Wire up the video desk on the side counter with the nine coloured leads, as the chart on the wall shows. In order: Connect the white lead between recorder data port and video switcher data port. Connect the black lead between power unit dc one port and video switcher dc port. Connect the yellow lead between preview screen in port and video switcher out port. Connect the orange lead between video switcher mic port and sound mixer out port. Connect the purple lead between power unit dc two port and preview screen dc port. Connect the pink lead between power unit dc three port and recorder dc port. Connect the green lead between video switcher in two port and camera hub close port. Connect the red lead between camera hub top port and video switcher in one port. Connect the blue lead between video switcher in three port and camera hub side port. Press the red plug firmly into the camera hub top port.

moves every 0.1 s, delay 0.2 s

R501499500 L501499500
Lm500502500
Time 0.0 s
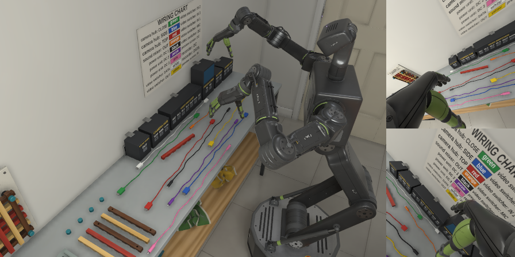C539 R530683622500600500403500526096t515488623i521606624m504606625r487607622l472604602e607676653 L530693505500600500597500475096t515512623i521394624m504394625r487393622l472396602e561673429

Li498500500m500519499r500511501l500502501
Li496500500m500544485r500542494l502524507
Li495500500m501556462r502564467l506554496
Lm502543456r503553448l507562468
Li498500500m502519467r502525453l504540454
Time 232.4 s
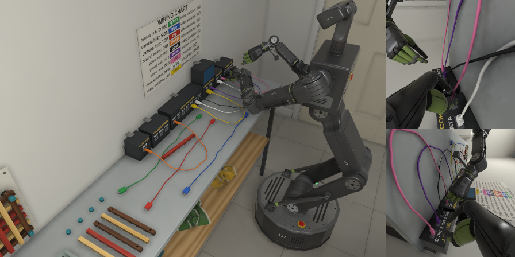C539 R578746723430561537452499412010t515529624i515564625m506544574r490540566l479539560e671748687 L548761695429556542449500414000t518462624i519446626m506455563r490457556l478459551e571730580

L492499501
hold
hold
L496498499
L498498497
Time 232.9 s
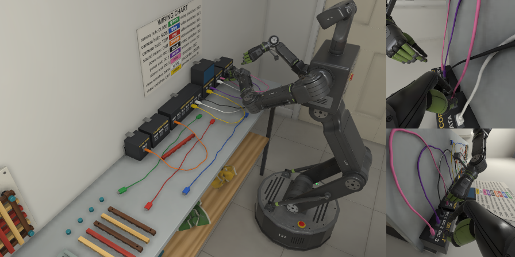C539 R578746723430561537452499412010t515529624i515564625m506544574r490540566l479539560e671748687 L547761695429556542449500414000t517462624i519446626m506455563r490457556l478459551e571729580

L500498496
L502498495
L502498496
L502498497
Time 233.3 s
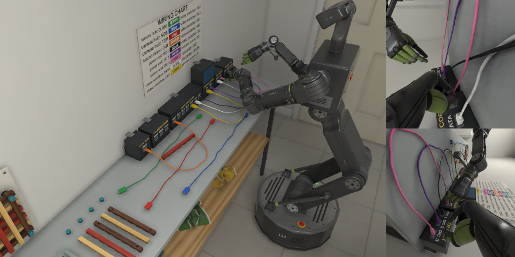C539 R578746723430561537452499412010t515529624i515564625m506544574r490540566l479539560e671748687 L547761694428555542449499414000t516462624i519445626m506455563r490457556l478459551e571730579

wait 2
Lt501487495
Lt501492497i499510496m500501503r500501502l500501501
L501499499t500502499i498500499m500502507r500501503l500501503
Lt500508500i497492500m500501507r500503508l501502507
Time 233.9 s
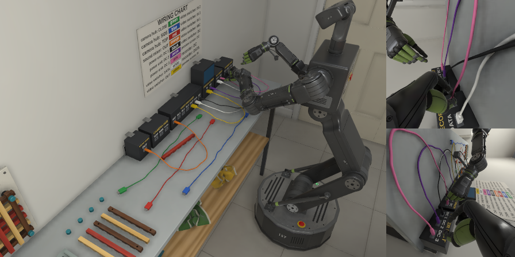C539 R578746723430561537452499412010t515529624i515564625m506544574r490540566l479539560e671748687 L547761694428555542449499414000t515462624i518445626m506455563r490457556l478459551e571730579

L501496498t500508500i498490500r500502505
L502493497t500507501i498490500m500500502r500501503
L506487495t500503500i499495500m500500502r500500502l500500502
L510481493i500499500m500500502l500500502
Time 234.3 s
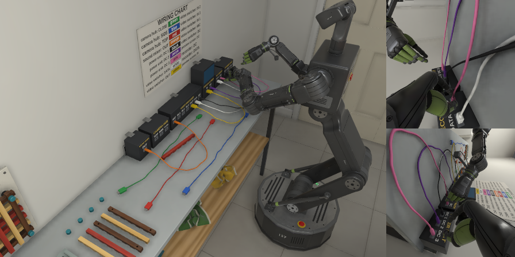C539 R578746723430561537452499412010t515529624i515564625m506544574r490540566l479539560e671748687 L548760694428555542449499414008t515470624i515437625m506456570r490460562l479461558e570730578

L516474490m500500502r500500502
L520470487500499500500m500500502r500500502
L517475488m500500502
L512484492m500500502
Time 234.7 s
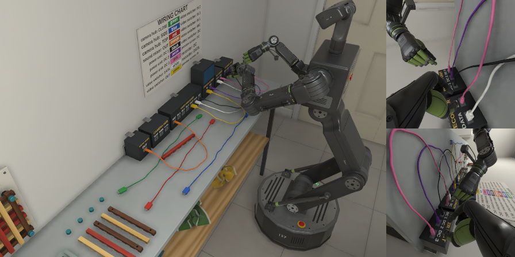C539 R578746723430561537452499412010t515529624i515564625m506544574r490540566l479539560e671748687 L553752691428555542449499414010t515470624i515435625m506457572r490460564l479461559e569730576

L505492496
hold
hold
L501498499
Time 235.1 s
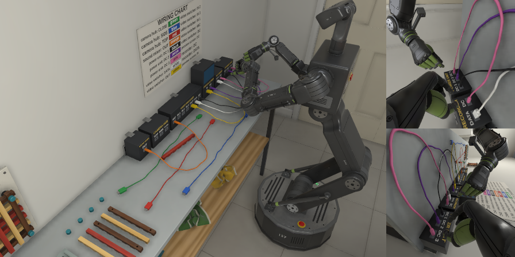C539 R578746723430561537452499412010t515529624i515564625m506544574r490540566l479539560e671748687 L557746688428555541450499414009t515470624i515435625m506457574r490460566l479461560e568729575

hold
B499504500
B498512500
B497520500
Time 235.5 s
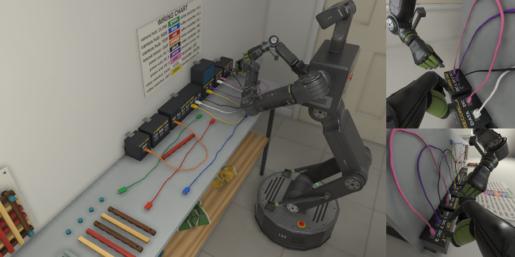C539 R578746723430561537452499412010t515529624i515564625m506544574r490540566l479539560e671748687 L557746688428555541450499414009t515470624i515435625m506457574r490460566l479461560e568729575

L498499495501500500500 B496528500
B495535500
B494543500
B494549500
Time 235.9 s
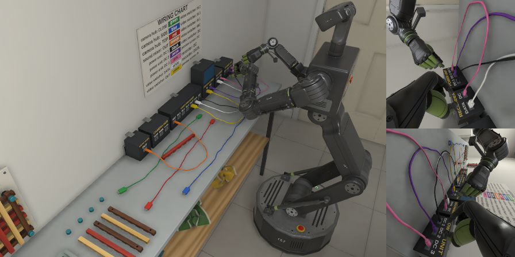C539 R574746714430561537452499412010t515529624i515564625m506544574r490540566l479539560e668748679 L553746679428555542450499413009t515470624i515435625m506457574r490460566l479461560e565730567

B493554500
B492559500
L501498498 B491563500
B491565500
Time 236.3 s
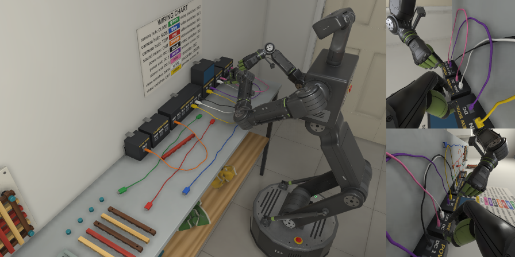C539 R564746690430561537452499412010t515529624i515564625m506544574r490540566l479539560e657748653 L543746655428555542450499414009t515470624i515435625m506457574r490460566l479461560e554730541

B490567500
B490569500
B491569500
B491569500
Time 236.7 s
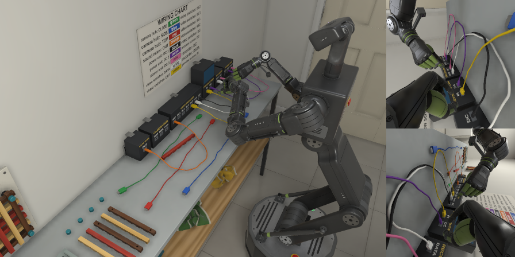C539 R552746662430561537452499412010t515529624i515564625m506544574r490540566l479539560e646748626 L532746627428555542450499414009t515470624i515435625m506457574r490460566l479461560e542730514

B491565500
B491563500
B491559500
B492554500
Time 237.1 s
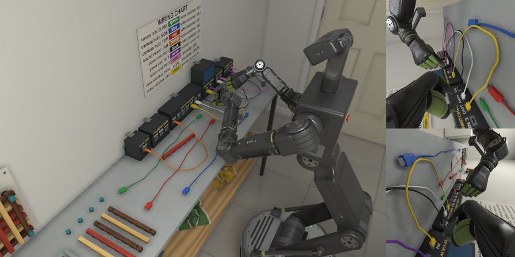C539 R541746635430561537452499412010t515529624i515564625m506544574r490540566l479539560e634748598 L520746600428555542450500414009t515470624i515435625m506457574r490460566l479461560e531730487

B493549500
B494543500
B495536500
B496528500
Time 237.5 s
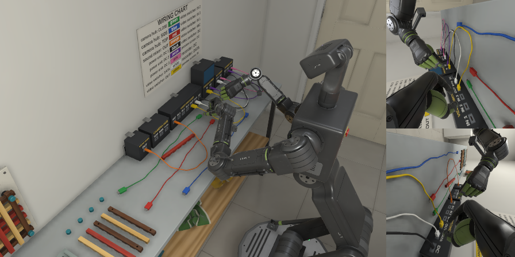C539 R532746614430561537452499412010t515529624i515564625m506544574r490540566l479539560e626748578 L512746579428555542450500414009t515470624i515435625m506457574r490460566l479461560e522730466

B497520500
B499512500
hold
hold
